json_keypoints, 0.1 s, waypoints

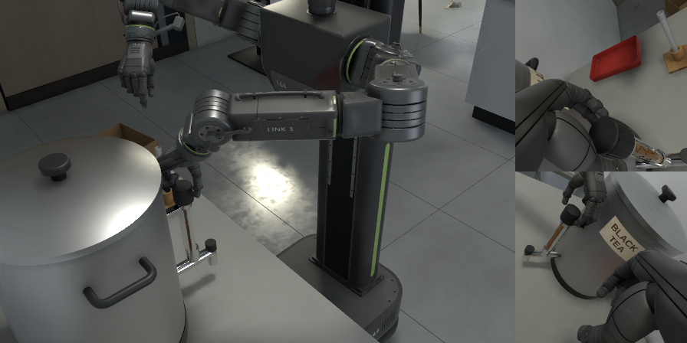R 476 -108 342, 0 0 -100, 75 66 1, 22, tips 13 15 105, 13 63 105, 5 37 62, -8 34 56, -18 33 50. L 558 120 268, 0 3 -100, -38 92 3, 48, tips 12 -9 104, 20 -69 106, 5 -70 105, -8 -33 55, -18 -33 50. Base. Camera 957 815 875, -52 -62 -59, -74 67 -4
{"right": {"points": [475.5, -108.9, 462.2, 460.2, -122.4, 342.0, 491.8, -94.4, 342.3], "thumb": [12.6, 15.2, 104.5], "index": [12.7, 63.4, 105.5], "middle": [5.2, 36.6, 62.1], "ring": [-8.5, 33.9, 55.6], "little": [-17.9, 32.9, 50.2]}, "left": {"points": [558.9, 116.7, 388.1, 545.5, 151.3, 269.1, 571.2, 88.7, 267.3], "thumb": [12.3, -9.2, 104.4], "index": [20.3, -69.3, 105.5], "middle": [5.4, -69.5, 105.2], "ring": [-8.3, -33.3, 55.1], "little": [-18.1, -33.0, 49.6]}, "base": [0.0, 0.0, 0.000]}

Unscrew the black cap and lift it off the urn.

{"right": {"points": [476.1, -109.3, 462.2, 460.1, -122.6, 342.1, 491.6, -95.0, 342.2], "thumb": [12.5, 15.4, 104.8], "index": [13.1, 63.3, 105.2], "middle": [4.3, 36.6, 62.4], "ring": [-8.6, 33.2, 56.4], "little": [-18.0, 32.4, 50.3]}, "left": {"points": [558.0, 118.4, 388.8, 558.8, 151.0, 268.9, 557.2, 86.9, 268.7], "thumb": [12.3, -12.2, 104.4], "index": [20.3, -66.3, 105.5], "middle": [5.4, -66.5, 105.2], "ring": [-8.3, -33.4, 54.8], "little": [-18.1, -33.0, 49.5]}, "base": [0.2, 0.5, 0.001]}
